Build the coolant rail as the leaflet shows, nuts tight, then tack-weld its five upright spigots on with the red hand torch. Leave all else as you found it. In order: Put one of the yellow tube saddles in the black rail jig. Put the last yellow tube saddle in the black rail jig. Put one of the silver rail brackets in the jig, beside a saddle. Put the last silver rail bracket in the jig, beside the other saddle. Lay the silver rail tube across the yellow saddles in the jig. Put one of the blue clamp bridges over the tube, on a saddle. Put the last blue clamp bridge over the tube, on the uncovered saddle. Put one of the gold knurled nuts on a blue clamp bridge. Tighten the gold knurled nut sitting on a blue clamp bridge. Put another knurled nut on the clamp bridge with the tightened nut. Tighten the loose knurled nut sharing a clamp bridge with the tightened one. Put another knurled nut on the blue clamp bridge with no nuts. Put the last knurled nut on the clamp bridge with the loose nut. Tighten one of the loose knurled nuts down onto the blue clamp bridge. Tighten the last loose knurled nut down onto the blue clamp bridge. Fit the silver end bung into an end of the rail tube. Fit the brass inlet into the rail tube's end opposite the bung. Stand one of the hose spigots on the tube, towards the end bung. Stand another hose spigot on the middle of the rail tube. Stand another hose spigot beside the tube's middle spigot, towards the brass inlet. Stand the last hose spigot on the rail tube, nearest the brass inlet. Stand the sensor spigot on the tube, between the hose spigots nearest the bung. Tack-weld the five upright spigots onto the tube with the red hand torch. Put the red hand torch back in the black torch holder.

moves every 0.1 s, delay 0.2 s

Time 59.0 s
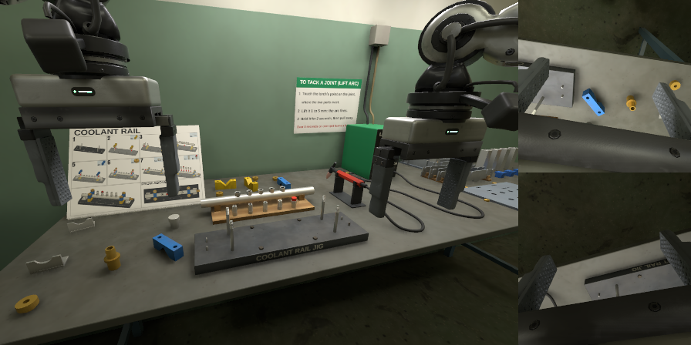C518 R557538321500600500402500480110e605492267 L460527309500600500402500480110e412485255 E489518

hold
R500498500 L500498500
R500491500e500491500 L500491500e500491500
R500483500e500482500 L500483500e500482500
R500478500e500478500 L500478500e500478500
R500475500e499478500 L500475500e501478500
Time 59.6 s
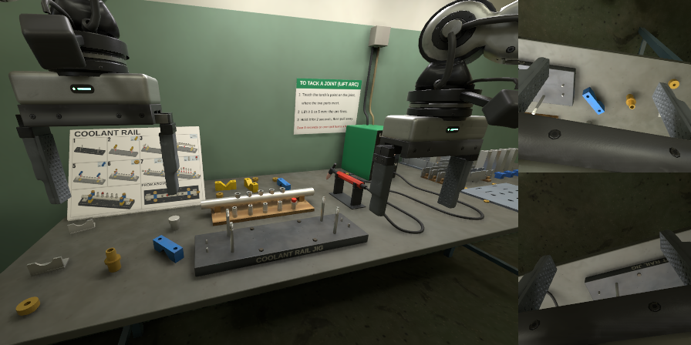C518 R557537321500600500402500480110e605492267 L460527309500600500402500480110e413485255 E489518

R500475500e499478500 L500475500e501479500
R500479500e500479500 L500479500e500480500
R500480500e500480500 L500481500e500480500
R500480500e500480500 L500481500e500480500
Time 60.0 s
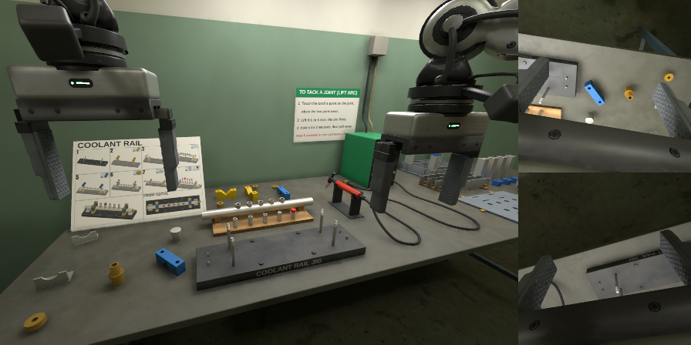C518 R557536321500600500402500480110e604492267 L460525309500600500402500480110e413485255 E489518

R500482500e501481500 L500482500e500480500
R500488500e502484501 L500488500e498483500
Re501492500
hold
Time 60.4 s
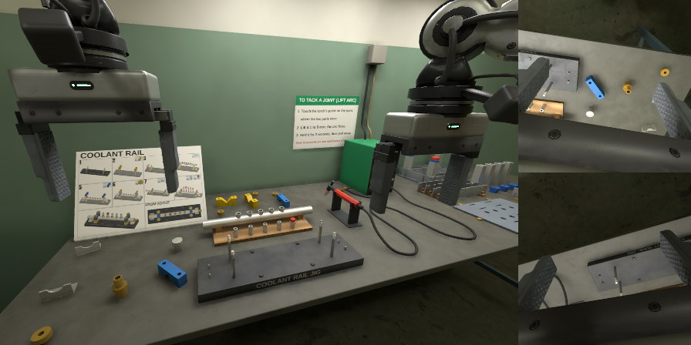C518 R557537321500600500402500480110e605493267 L460526309500600500402500480110e413486255 E489518

hold
hold
hold
E504504
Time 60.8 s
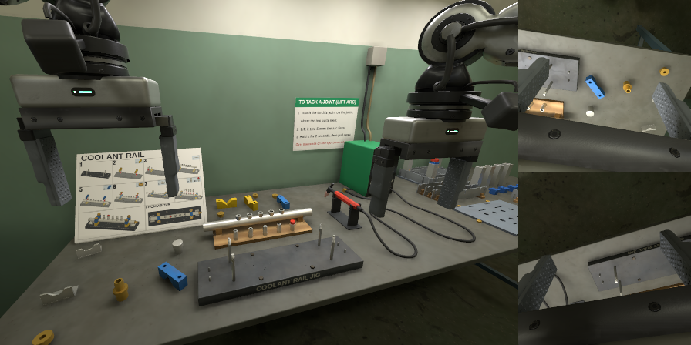C518 R557538321500600500402500480110e605492267 L460527309500600500402500480110e412485255 E489518

E524522
E553550
E579574
E588583
E575570
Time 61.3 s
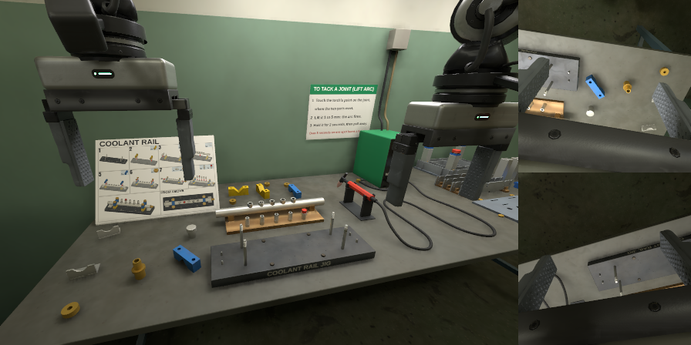C523 R565536315500600500401500489110e608490258 L467525312500600500401500489110e415483263 E494523

E546544
hold
hold
hold
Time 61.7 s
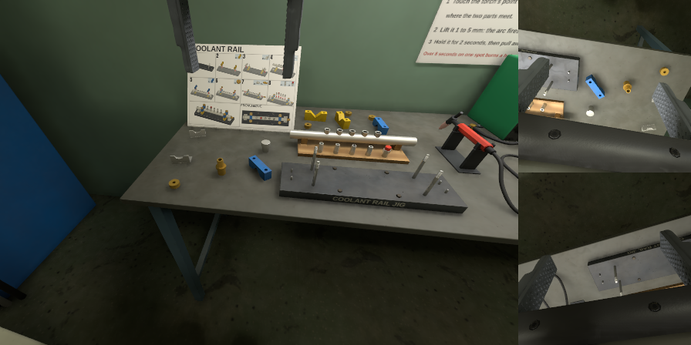C541 R590529292500600500402500522110e612483224 L496518321500600500402500522110e432477291 E513541

hold
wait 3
R501500499
R503500498500501500500
R506499497501503500500
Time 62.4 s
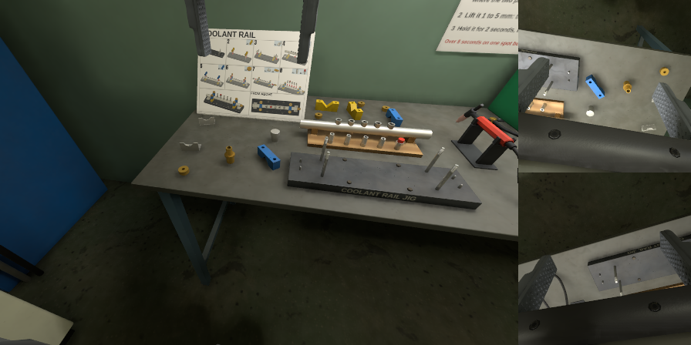C542 R592528290500600500403500524110e612483221 L499518321500600500403500524110e433476293 E514542

R508498496501505500500
R511498494501505500500e501500490
R513498492502506500500e501501486
R515498490502508500500e502504484
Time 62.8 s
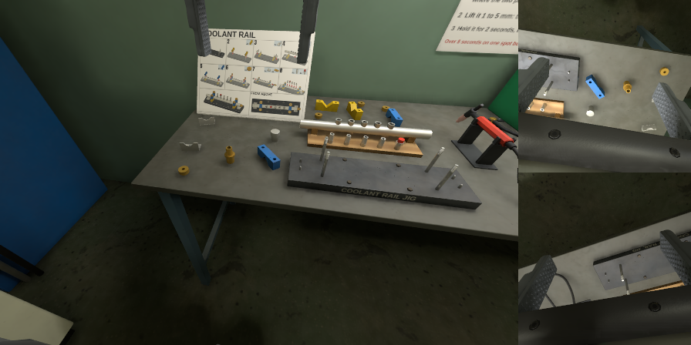C542 R595528288500600501404500529110e613484219 L499518321500600500403500524110e433476293 E514543

R517499489502509500500e503505484
R518499488502509501500e503507482
R518500486502510501500e503508481
R519502485502511502500e504510480
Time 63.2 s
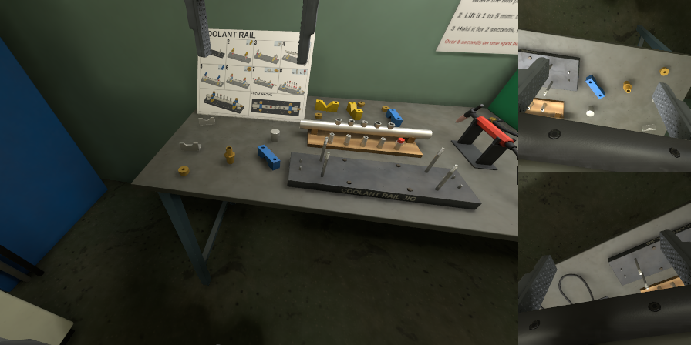C542 R602528284500600505409498541110e614486212 L499518321500600500403500524110e433476293 E514542

R519504485503511502500e505513479
R518506484503511503500e505515480
R517507484502510504500e505517481
R516509485502510505500e505518482
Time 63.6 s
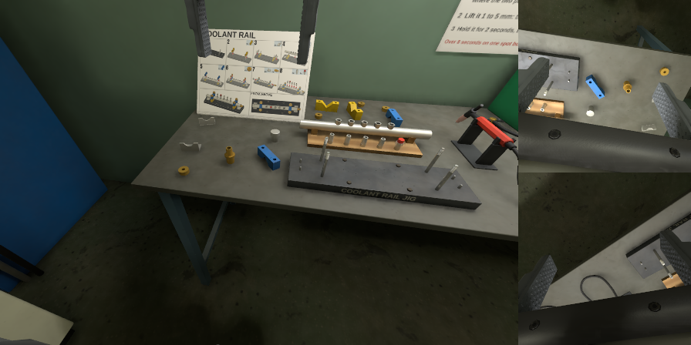C542 R610529277497600509417493555110e616490203 L499518321500600500403500524110e433476293 E514542

R514512486502510505500
R511514487502510505500
R508516489501509506500
R506517492501508506500e506524492
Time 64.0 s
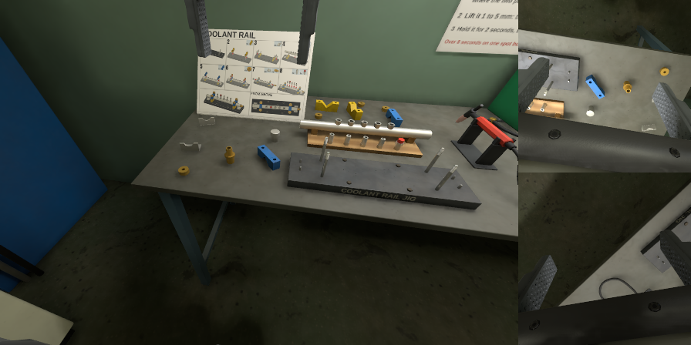C542 R617533271491599514427484567110e618499195 L499518321500600500403500524110e433476293 E514542

R503518496501506506500e507526494
R501518499500505507500e508526499
R498518501500504506500e508526502
R495518504500503505500e508526505
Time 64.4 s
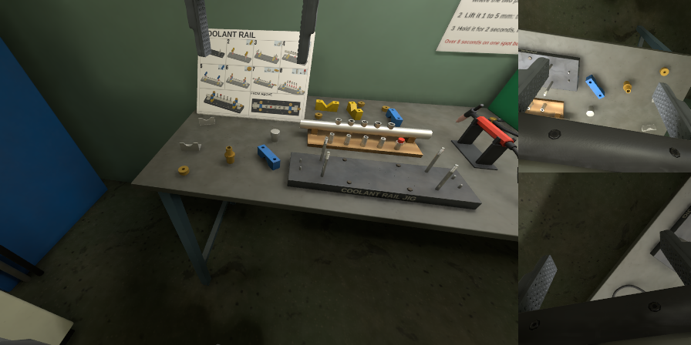C542 R619541268483597517437476574110e621510191 L499518321500600500403500524110e433476293 E514543

R492517507499501505500e508523509
R490515510499500504500e508521512
R488513511499500503500e507518514
R487511512499499502500e507514516
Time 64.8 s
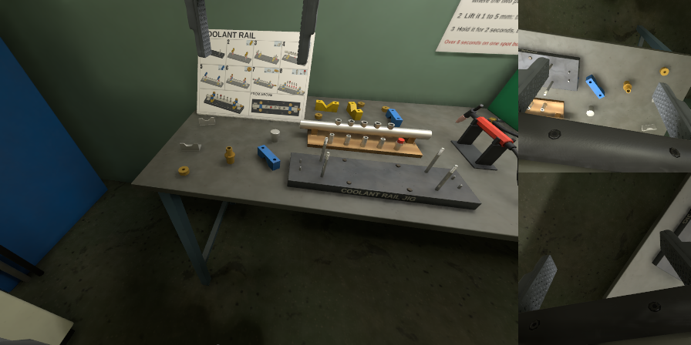C542 R617549270475595517442471577110e625522193 L499518321500600500403500524110e433476293 E514542

R487509513498498501500e507511518
R487506514498498500500e506508520
R486505513498498498500
R487503513498497497500
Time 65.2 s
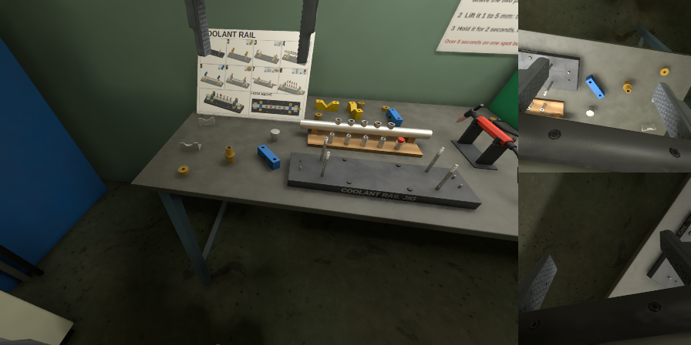C542 R612553275473595515442471576110e628528200 L499518321500600500403500524110e433476293 E514543

R488501512499497496500e503502520
R489500511499498495500e502493516 Le499498501
R490499510498498494500e501490515 Le499501501
R491497511498498493500e500489518
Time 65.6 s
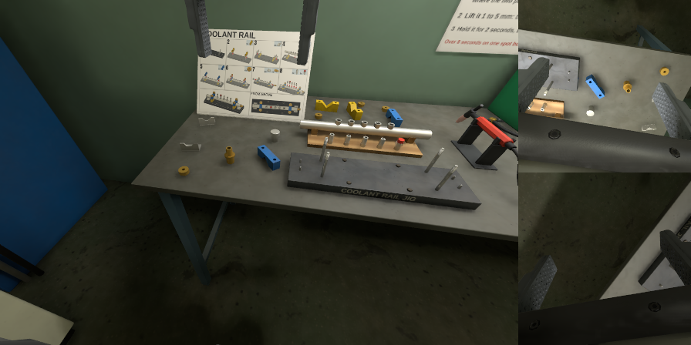C542 R606555281477597511438476575110e630531209 L499518321500600500403500524110e433476293 E514543

R492496510498499492500e500487517
R495496507499499493500e500490512
R497496505499499493500e499489511
R498496505499500493500e499489509
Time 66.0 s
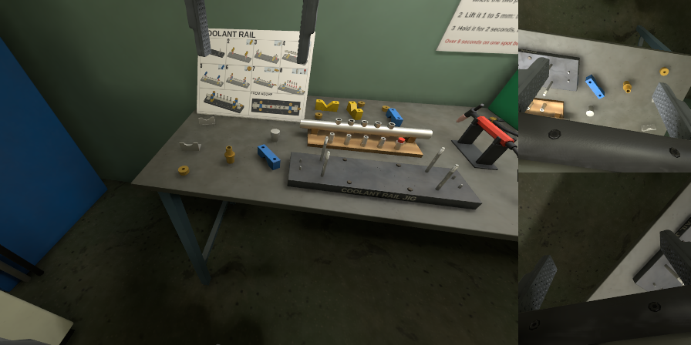C542 R602553285487599508434485574110e630526216 L499518321500600500403500524110e433476293 E514543

R498495504500501493500e498488508
R499495503500501494500e498489507
R500495502500500494500e498491507
R500496502499500495500e498491506
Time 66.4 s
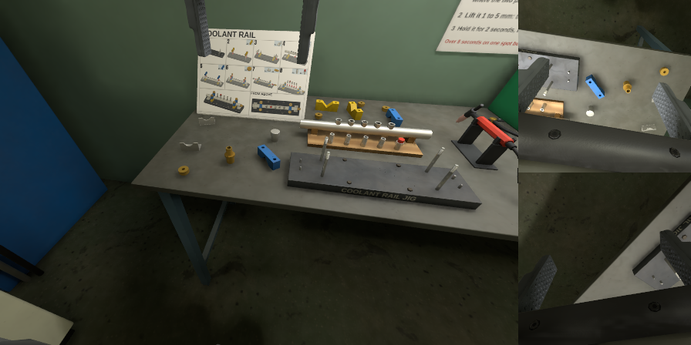C542 R601551287498600507433493574110e629521220 L499518321500600500403500524110e433476293 E514543

R500497501499501496500e498491504
R501497501500501497500
R501498500500500497500
R501499500500500498500
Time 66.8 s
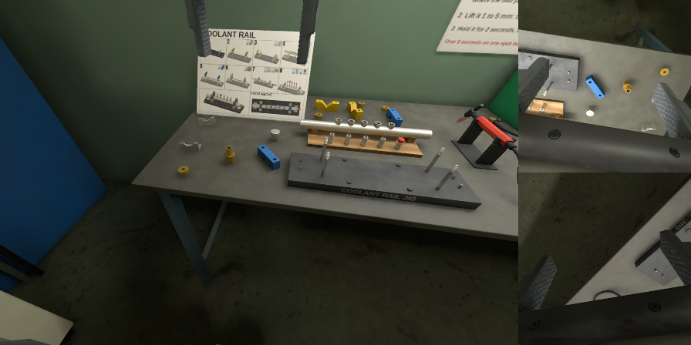C542 R601550288505600506433499575110e629517223 L499518321500600500403500524110e433476294 E514543

R500499501
hold
hold
hold
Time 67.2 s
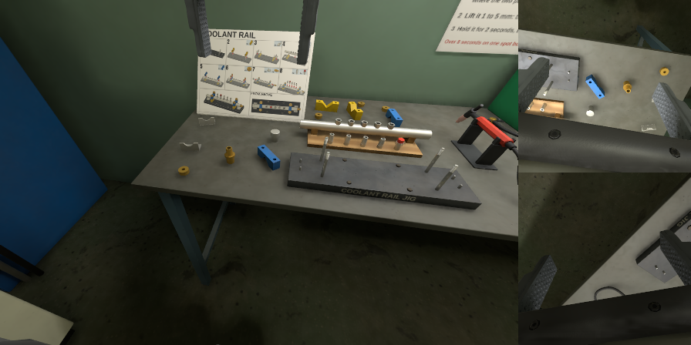C542 R601549288507600506433500575110e628516223 L499518321500600500403500524110e433476294 E514542

B500500495
B500500484
B500500470
R501500499 B500500457
L501500500 B500500447
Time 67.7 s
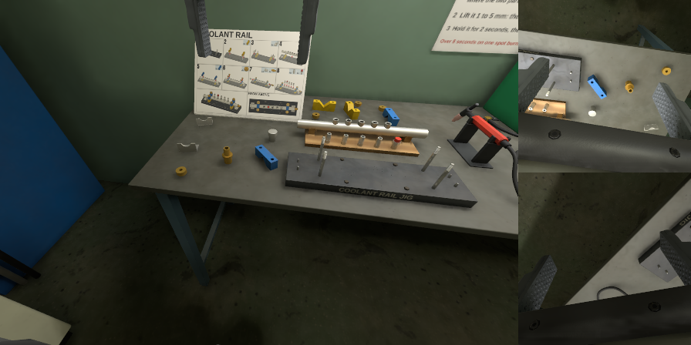C542 R601549288507600506433500575110e629516222 L499518321500600500403500524110e434476294 E514542

R501500499 B500500439
R501500499500501500500 L501500500 B500500432
B500500428
B500500428
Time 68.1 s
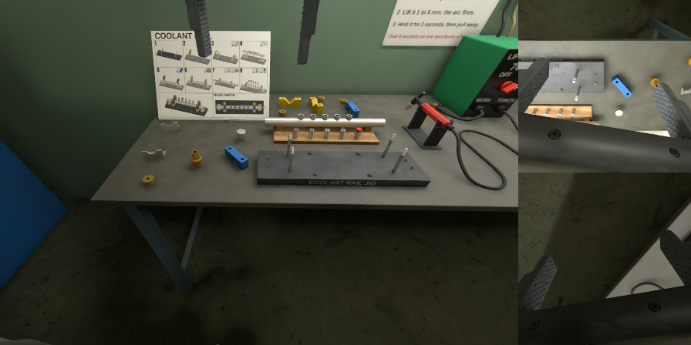C542 R601549288507600506433500575110e629516220 L499518321500600500403500524110e435476295 E514542

B500500430
B500500434
B500500440
B500500449
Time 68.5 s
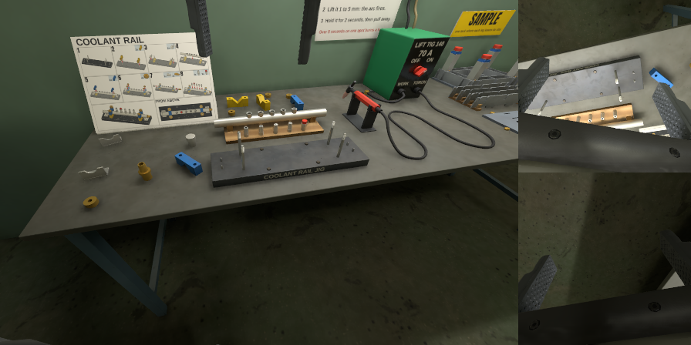C542 R601549288507600506434500575110e629516223 L499518321500600500403500524110e433476294 E514543

B500500459
R499500501 B500500472
L499500500 B500500485
R499500501500499500500 B503500496
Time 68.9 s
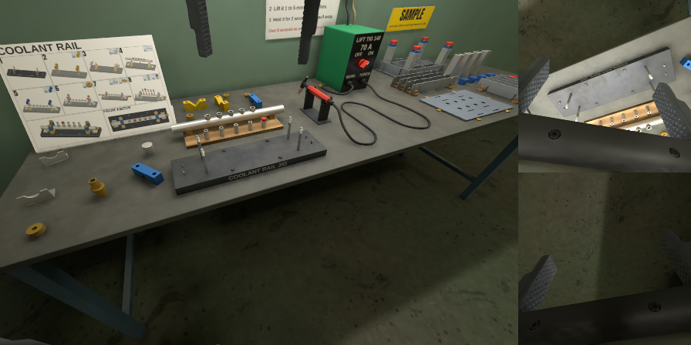C542 R601549288507600506434500575110e628516223 L499518321500600500403500524110e433476294 E514542

B511500501
B522500501
B534500500
B544500499
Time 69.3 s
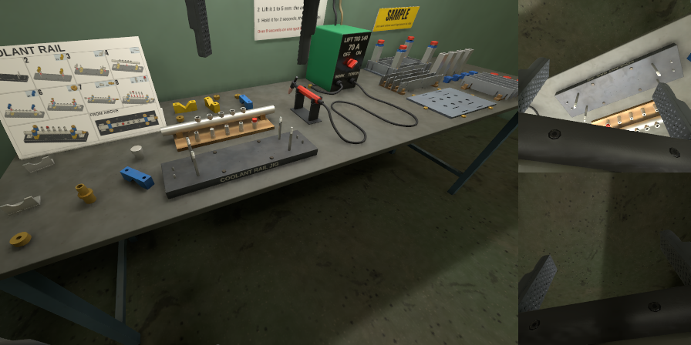C542 R601549288507600507433500575110e629516224 L499518321500600500403500524110e433476294 E514542

B553500499
B558500500
B562500500
B564500500
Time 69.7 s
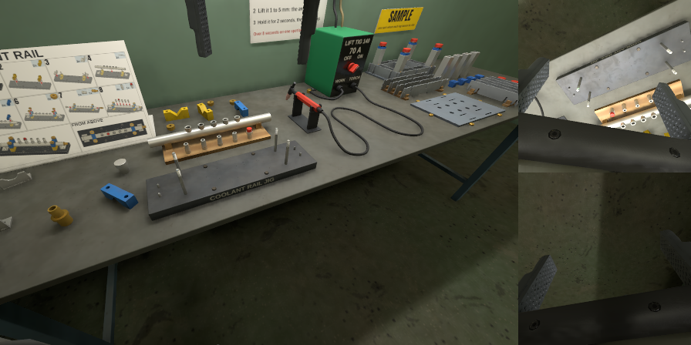C542 R601549288507600507433500575110e629516223 L499518321500600500403500524110e433476294 E514542

L500500500 B563500500
B560500500
B554500500
B547500500
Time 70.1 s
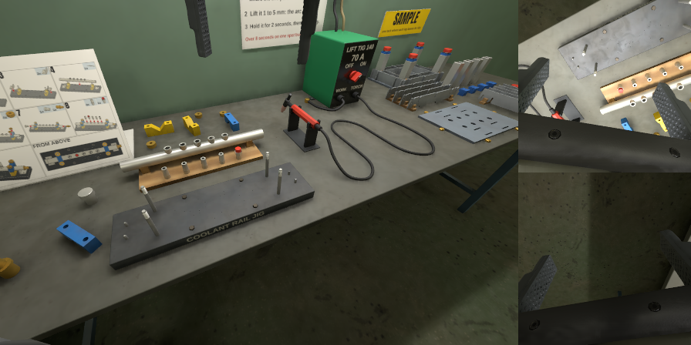C542 R601549288507600506433500575110e628516223 L499518321500600500403500524110e433476293 E514543

B539500499
B529500499
B517500500
B506500502
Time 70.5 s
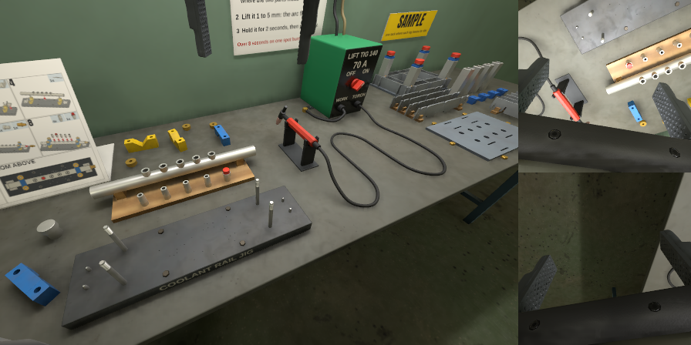C543 R601549288507600506433500575110e628516223 L499518321500600500403500524110e433476293 E514543

B500500508
B499500518
B500500531
R499500501 L499500501 B501500543
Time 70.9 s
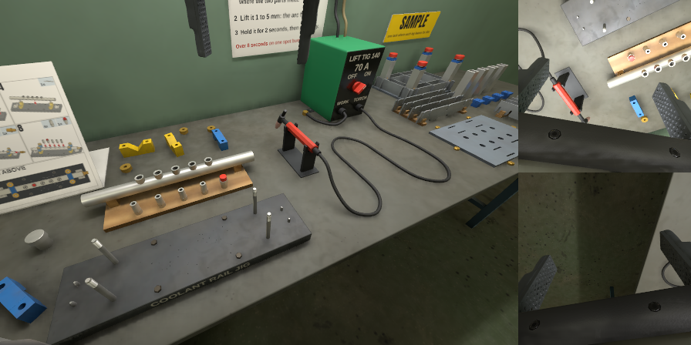C542 R601549288507600506433500575110e628516223 L499518321500600500403500524110e433476294 E514543

R499500501 B501500553
R499500501 L499500500 B500500561
B500500567
L499500500 B500500572
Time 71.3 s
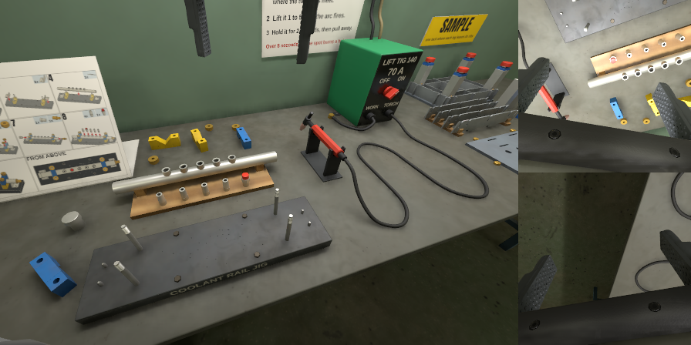C542 R601549288507600507433500575110e628516223 L498518321500600500403500524110e433476294 E514542

B500500574
B500500574
B500500571
B500500566
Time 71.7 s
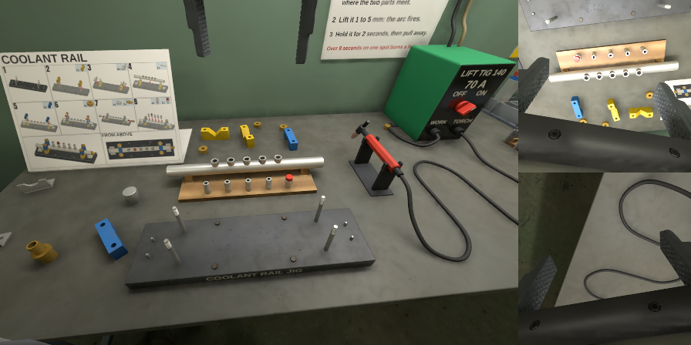C542 R601549288507600506433500575110e628516227 L498518321500600500403500524110e431476292 E514542

B500500560
B500500552
B500500542
B500500531
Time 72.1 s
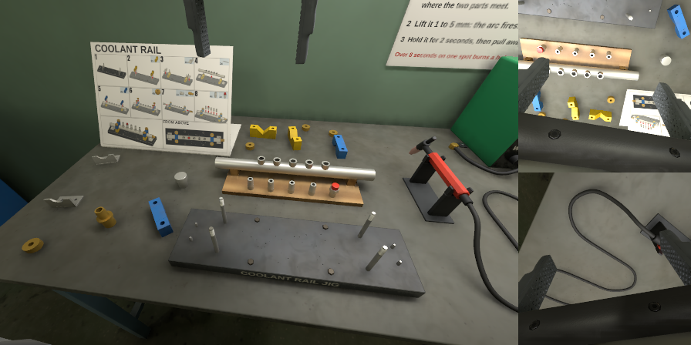C542 R601549288507600506433500575110e628516224 L498518321500600500403500524110e433476294 E514543

L501500499 B500500519
R501500499
L502500500
hold
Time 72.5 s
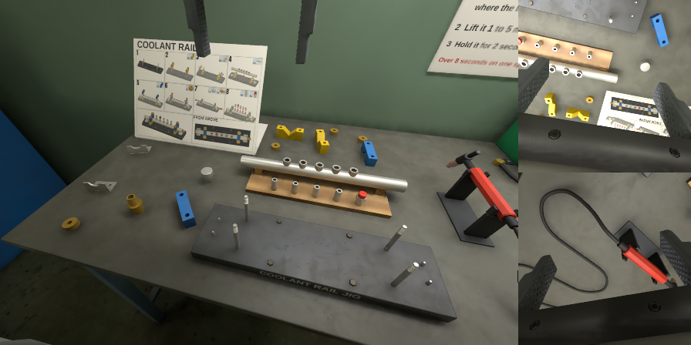C542 R601549288507600506433500575110e629516224 L498518321500600500403500524110e433476294 E514542

hold
L499500500
hold
hold
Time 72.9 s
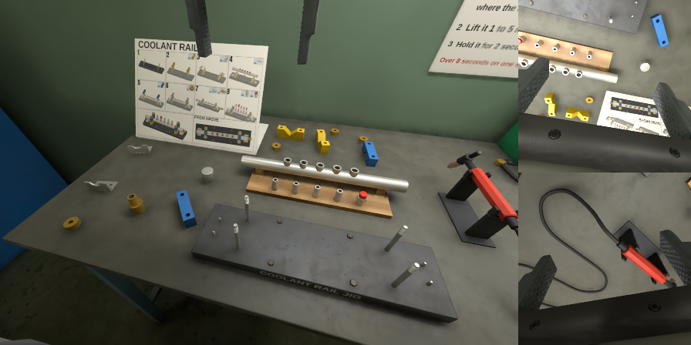C542 R601549288507600506433500575110e628516223 L499518321500600500403500524110e433476294 E514542

L499500501
L495500506501499500500
L489500512501498500500
L481500520502496500500
L475500527504495500500
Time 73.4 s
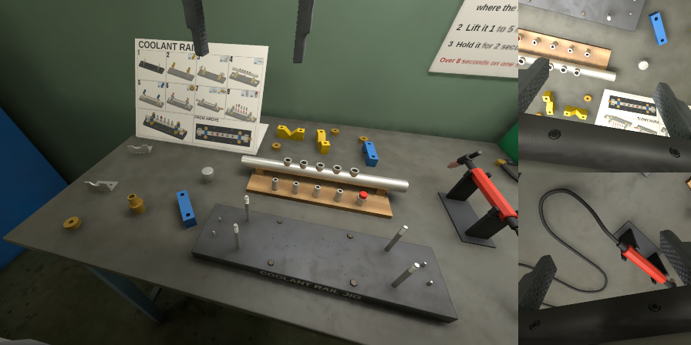C542 R601549288507600507433500575110e628516223 L497518323500600501403500523110e432477294 E514542

L469500533504494500500e485506500
L465500538504493500500e485506500
L464500540505493500500
L464500539505492500500
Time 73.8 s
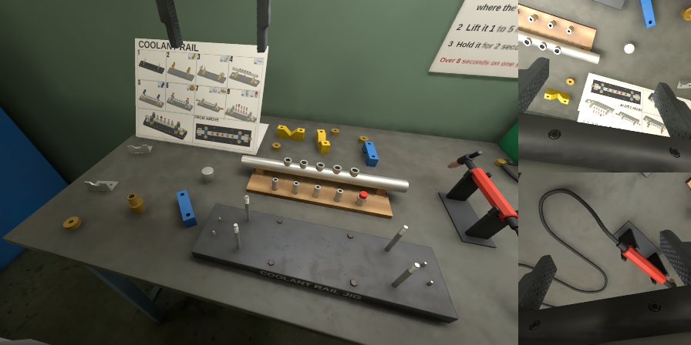C542 R601549288507600507433500575110e628516223 L485518336500600506401499515110e427479294 E514543

L468500534504493500500
L473500528504495501500
L481500521503496501500
L488500514502497500500
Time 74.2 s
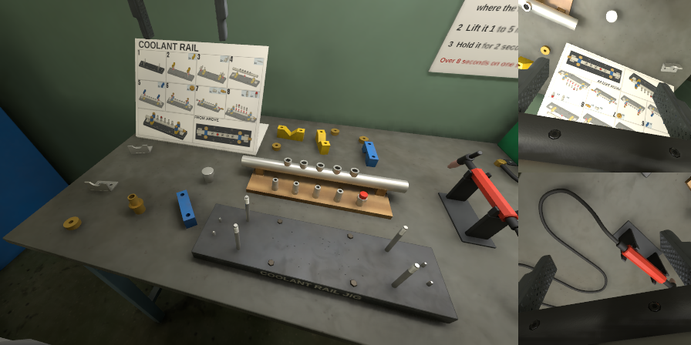C542 R601549288507600507433500575110e629516223 L470518352499599512400499504110e421483296 E514542

L494500506
L498500501501500500500
hold
hold
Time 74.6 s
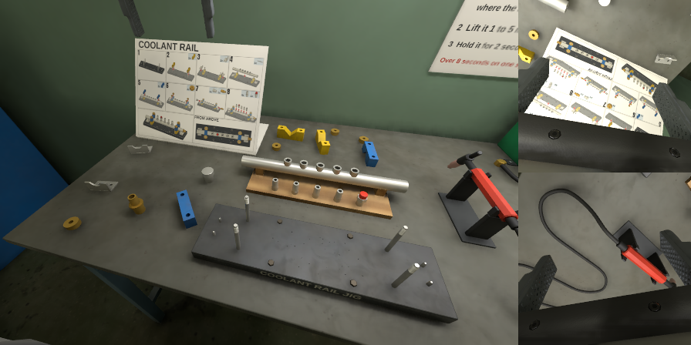C542 R601549288507600507433500575110e629516223 L465518357499599514400499501110e420485297 E514542

B500500499
B500500492
B500500480
L502500500 B500500465
R501500499 B500500452
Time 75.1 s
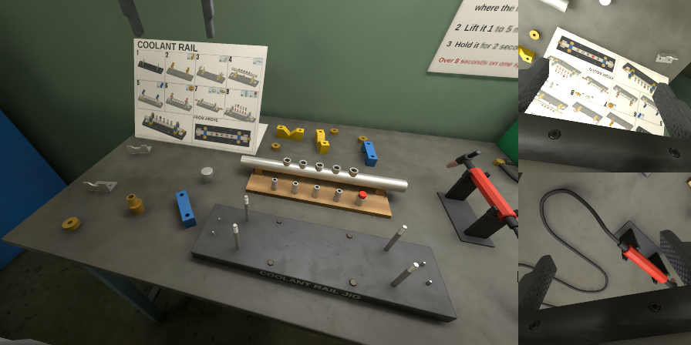C542 R601549288507600506433500575110e629516223 L465518357499599515400498501110e421485297 E514542

B500500442
L501500500 B500500435
B500500431
B500500430
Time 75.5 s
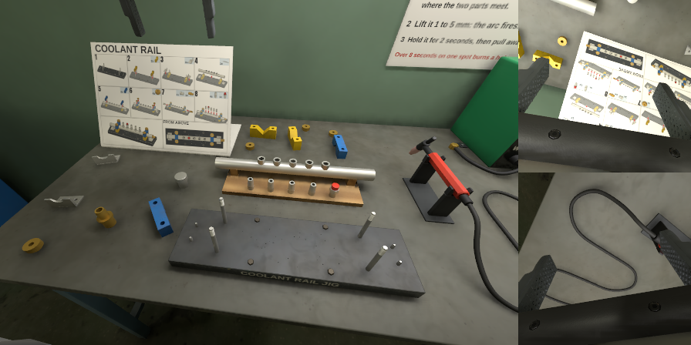C542 R601549288507600506433500575110e629516223 L465518357499599515400498501110e420485297 E514543

R500500499 B500500431
B500500436
R500500500 B500500444
B500500455
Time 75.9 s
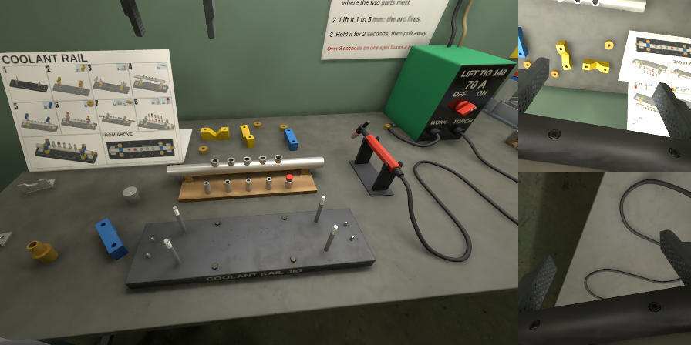C542 R601549288507600507433500575110e629517223 L466518357498599515400498501110e421485297 E514543

B500500467
R499500501 L499500500 B500500481
hold
R499500501 L498500500
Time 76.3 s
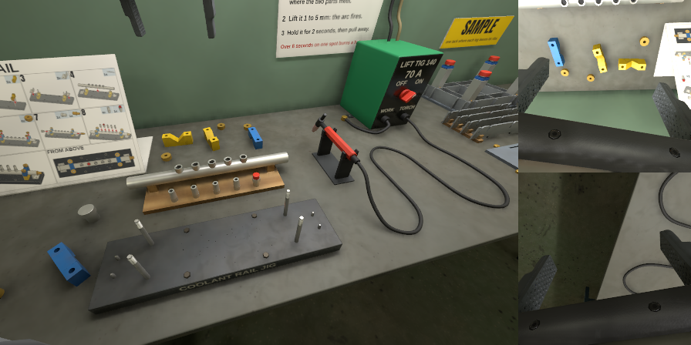C542 R601549288507600507433500575110e628517223 L466518357498599515400498501110e421485297 E514542

hold
hold
hold
L496507504500499500500
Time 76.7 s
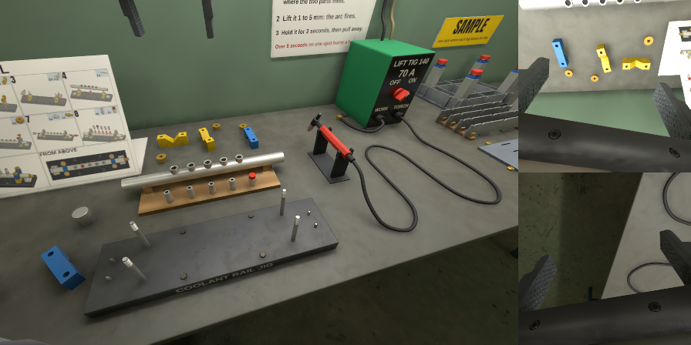C542 R601549288507600507433500575110e629516223 L465518357499599515400498501110e420485297 E514542

L492516509501498500500
L486528515502497500500
L481537520502497500500
L478543523503496500500
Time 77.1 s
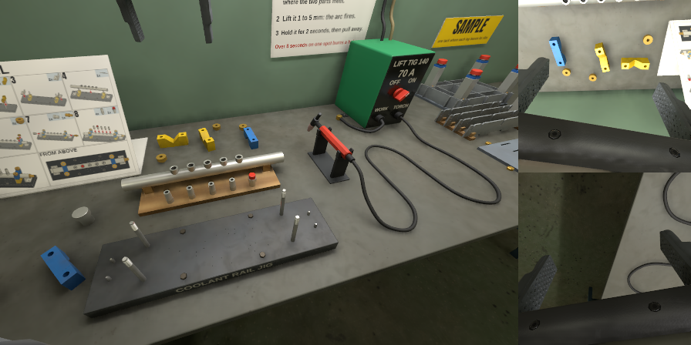C542 R601549288507600507433500575110e628516223 L463521359498599516400498499110e419486297 E514542

L476547525503495500500
L475548526503495500500
L475548527504495500500
L476548526504495500500
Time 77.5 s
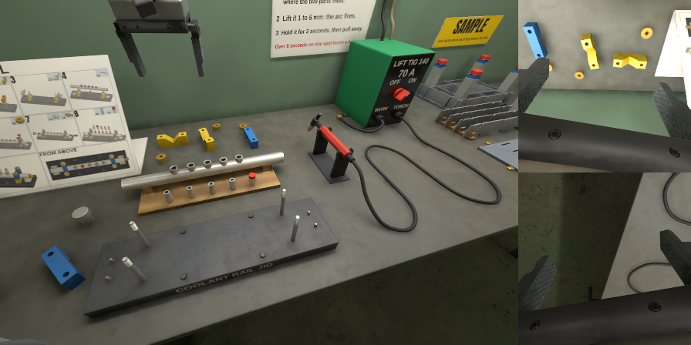C542 R601549288507600507433500575110e629516223 L455537367497598519400498494110e413495301 E514543

L475548526504495500500
L475547527504495500500e496531511
L475547526504495500500
L478544524503495500500
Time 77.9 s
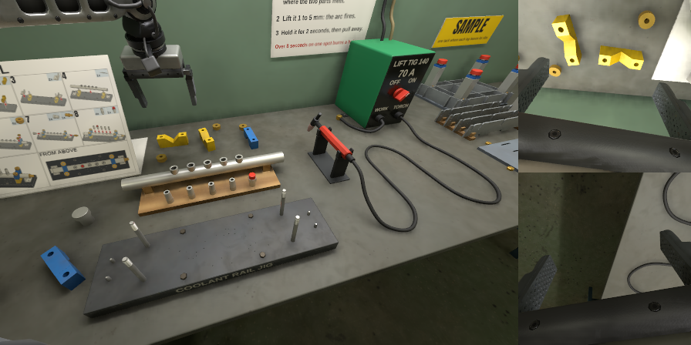C542 R601549288507600507433500575110e629516223 L443562380495597524401499485110e410505304 E514542

L481538520503496500500
L489529513
L495519506
L499509502501500500500
